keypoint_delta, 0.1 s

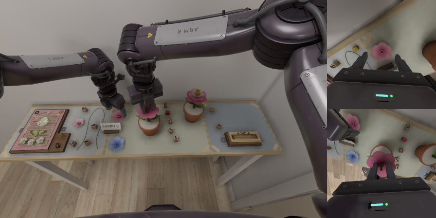R -61 467 365, 0 100 0, 92 0 40, 24. L -222 583 441, 1 100 0, 84 0 -54, 81. Base. Camera 631, 0 79 61, 100 0 0

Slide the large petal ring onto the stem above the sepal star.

R500496499495500499504500503 L500500500 B500500500
